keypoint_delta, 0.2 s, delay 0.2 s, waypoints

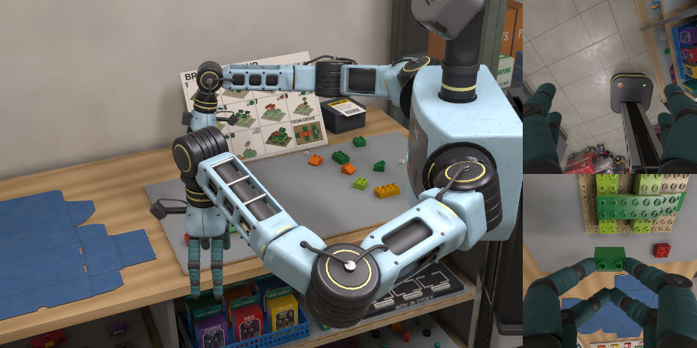R -201 842 1585, -22 97 -11, 31 -4 -95, 24, tips 19 -20 130, 19 20 131, -19 5 127, -19 -5 127. L -114 715 954, 0 100 0, 6 0 100, 112, tips 19 66 131, 19 -66 131, -19 -66 131, -19 66 131. Base. Camera 1012, -2 49 87, 100 4 0

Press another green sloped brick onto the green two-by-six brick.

R502563496502498494492501522t500531484i501454467m500468474r500530475 L500500500 B500500500
